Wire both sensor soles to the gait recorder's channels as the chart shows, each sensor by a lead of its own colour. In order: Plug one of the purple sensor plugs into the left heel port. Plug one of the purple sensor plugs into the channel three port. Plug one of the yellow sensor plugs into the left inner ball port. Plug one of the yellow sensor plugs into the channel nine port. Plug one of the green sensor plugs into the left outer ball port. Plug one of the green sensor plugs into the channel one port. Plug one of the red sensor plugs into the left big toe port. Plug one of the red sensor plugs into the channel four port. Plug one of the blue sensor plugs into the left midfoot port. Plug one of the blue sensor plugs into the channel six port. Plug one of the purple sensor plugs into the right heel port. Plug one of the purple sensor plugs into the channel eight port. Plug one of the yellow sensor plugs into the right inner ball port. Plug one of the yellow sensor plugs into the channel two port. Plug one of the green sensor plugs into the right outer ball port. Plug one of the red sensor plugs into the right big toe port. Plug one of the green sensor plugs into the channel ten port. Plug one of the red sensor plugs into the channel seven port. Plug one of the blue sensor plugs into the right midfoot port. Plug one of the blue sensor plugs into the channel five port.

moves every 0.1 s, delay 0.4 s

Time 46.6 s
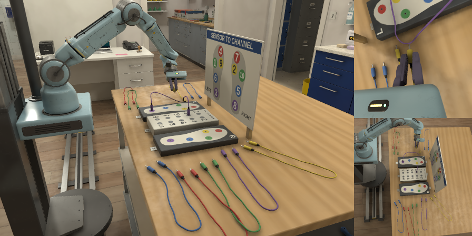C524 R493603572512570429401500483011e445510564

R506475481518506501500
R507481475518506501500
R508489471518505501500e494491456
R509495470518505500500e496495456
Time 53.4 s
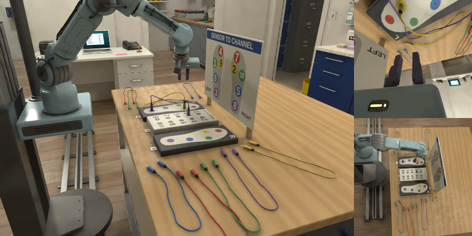C524 R502581543498597525400500492023e437496499

R499508518488486496500
R499509517489486495500
R500512516489486494500
R500514514489486494500
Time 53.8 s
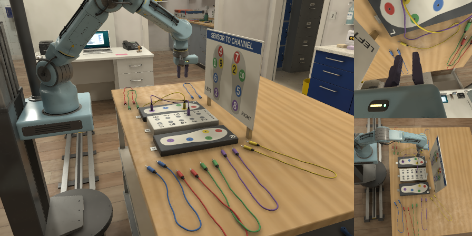C524 R501581550498600509403500474023e439495511

R500516513490486494500e505504519
R501518511490485493500e504504518
R501519509490486492500e503504520
R501519508491486491500
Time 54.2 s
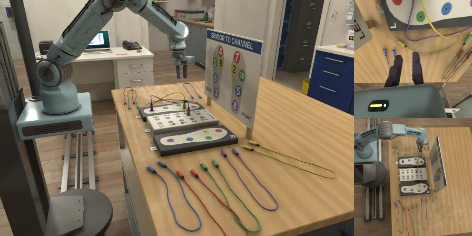C524 R501586559506599489413500451023e441495522

R501519508492486491500
R501519508492486491500
R502519508492486490500
R502519508493486489500
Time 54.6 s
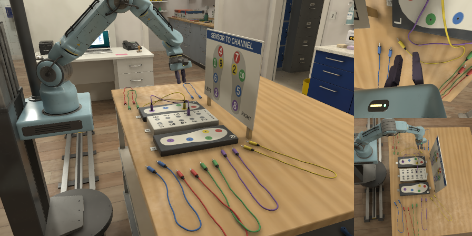C524 R502593563520595477425500434023e443497531

R501519508494486490500
R501515506495489492500
R501507503
R500501501499499499500
